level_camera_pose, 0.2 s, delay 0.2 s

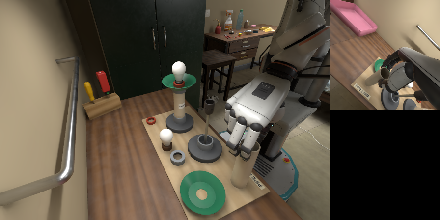R 211 369 312, 0 100 0, -82 0 -57, 40, tips 22 36 176, 34 98 178, 8 97 177, -14 57 89, -30 56 80. Base. Camera 555, -4 59 81, 100 6 0
R553592328500600500418500443040t500500500i500500500m500500500r500500500l500500500 B500500500

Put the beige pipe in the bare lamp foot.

R551580331500600500419500442025t503539487i497477494m499481493r500501493l500501495
